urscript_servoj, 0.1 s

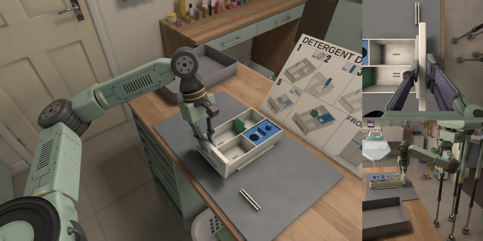R joints -64 87 72 107 67 97 58, 660 8 911, -11 -37 -92, -96 28 1, 13. Torso joints 618. Camera 319 -242 1429, 50 51 -70, 66 -75 -8
servoj([-1.1142, 1.5135, 1.2615, 1.8744, 1.1773, 1.6898, 1.0139])
rq_move(227)
set_torso([0.618])

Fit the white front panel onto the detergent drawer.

servoj([-1.1232, 1.4861, 1.2922, 1.8892, 1.2108, 1.6703, 1.0230])
rq_move(255)
